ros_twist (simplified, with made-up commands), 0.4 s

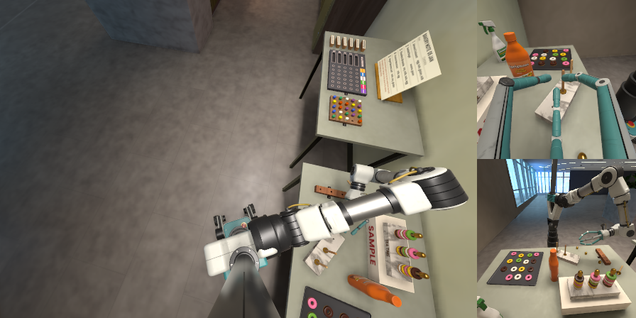R -65 -519 190, -80 51 -31, 59 62 -52, 24, tips 0 -19 199, 16 9 199, -16 9 199. Base. Camera 127 -28 1038, 35 -10 -93, -29 -96 -1

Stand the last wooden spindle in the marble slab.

twist: {linear: {x: 0.079, y: -0.119, z: -0.011}, angular: {x: -0.89, y: -0.07, z: -0.43}}
gripper: {position: 0.024}
thumb: {thumb_x: 0.000, thumb_y: 0.000, thumb_z: 0.000}
index: {index_x: 0.000, index_y: 0.000, index_z: 0.000}
middle: {middle_x: 0.000, middle_y: 0.000, middle_z: 0.000}
cmd_vel: {linear: {x: 0.000, y: 0.000}, angular: {z: 0.000}}
